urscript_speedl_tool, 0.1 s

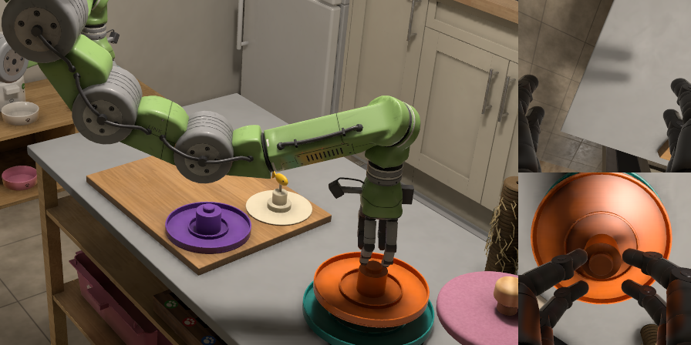R 247 847 1270, 1 100 0, 1 0 100, 33, tips 20 -24 145, 18 26 146, -18 26 146, -18 -26 146. L -356 872 1950, 0 100 0, 87 0 -50, 126, tips 18 74 147, 18 -74 147, -18 -74 147, -18 74 147. Base. Camera 982, 2 48 88, 100 -5 0

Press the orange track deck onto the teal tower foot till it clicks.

speedl(in_tool([0.098, 0.186, -0.086, 0.00, 0.02, -0.44]), a=5) # right
rq_move(183) # right
set_thumb([-0.008, -0.019, 0.011]) # right
set_index([0.000, 0.010, 0.002]) # right
set_middle([0.000, 0.000, 0.000]) # right
set_ring([0.000, 0.000, 0.000]) # right
speedl(in_tool([0.000, 0.000, 0.000, 0.00, 0.00, 0.00]), a=5) # left
rq_move(0) # left
set_thumb([0.000, 0.000, 0.000]) # left
set_index([0.000, 0.000, 0.000]) # left
set_middle([0.000, 0.000, 0.000]) # left
set_ring([0.000, 0.000, 0.000]) # left
set_base([0.000, 0.000, 0.00])
